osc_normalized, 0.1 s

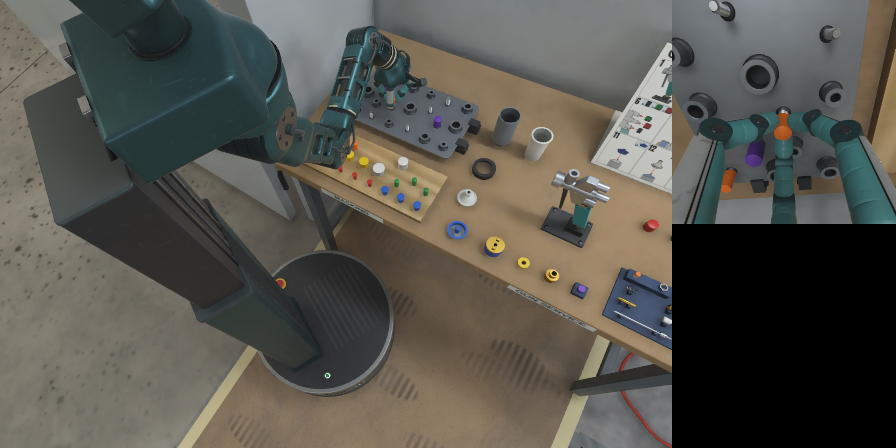R 482 266 49, 0 0 -100, -99 16 0, 11, tips 0 -14 151, 11 6 151, -12 7 151. Base. Camera 44 -425 981, 11 43 -90, 86 -49 -13

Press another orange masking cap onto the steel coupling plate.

[0.001, 0.002, -0.043, 0.000, 0.000, 0.000, 1.00, 0.000, 0.000, 0.000, 0.000, 0.000, 0.000, 0.000, 0.000, 0.000, 0.000, 0.000, 0.000]
